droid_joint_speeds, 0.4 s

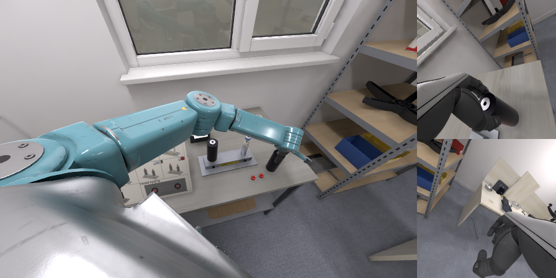R joints 94 58 -89 107 -126 105 -70, 504 -379 281, 0 0 -100, 41 -91 0, 22, tips 16 21 106, 17 72 108, 6 44 74. L joints 83 5 -102 66 44 -62 81, 601 6 127, 0 1 -100, -100 -4 0, 43, tips 16 -16 124, 24 -74 125, 6 -73 125. Torso joints 334. Base. Head 36 48. Camera 123 46 638, 54 39 -74, 59 -81 0

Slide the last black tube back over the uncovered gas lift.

[-0.01, 0.00, 0.00, 0.00, 0.00, -0.01, 0.00, 0.77, 0.000, 0.000, 0.000, 0.000, 0.000, 0.000, 0.000, 0.000, 0.000, 0.33, 0.12, 0.16, 0.30, 0.26, -0.30, -0.11, 0.71, -0.003, 0.000, 0.002, 0.000, 0.000, 0.000, 0.000, 0.000, 0.000, 0.003, 0.000, 0.000, 0.000, 0.00, 0.00]
